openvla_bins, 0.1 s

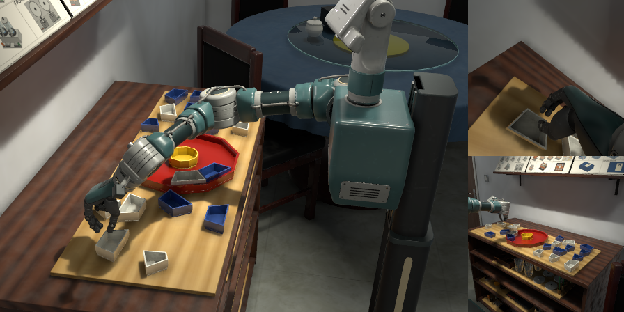R -310 169 1447, -2 87 50, -97 -13 19, 13, tips 15 33 124, 23 61 125, 6 61 126, -10 40 66, -21 39 60. Base. Camera 944, 3 -87 -49

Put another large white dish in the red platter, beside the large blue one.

128 128 128 129 127 127 36 128 128 128 128 128 128 128 128 128 128 128 128 128 128 128 128 128 128
